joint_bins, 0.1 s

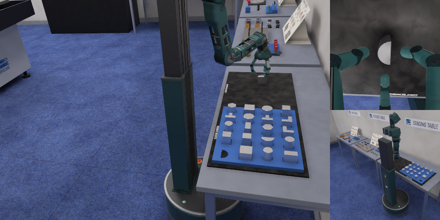R joints -55 7 95 8 -63 167, 302 345 903, 0 0 -100, -40 -92 0, 64, tips 0 -40 152, 34 20 153, -35 20 152. Torso joints 810. Base. Camera 363 -1426 1708, -32 79 -51, 94 32 -10

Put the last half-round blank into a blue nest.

128 128 121 128 135 127 97 128 130 128 126 127 128 130 127 128 128 128 128 128
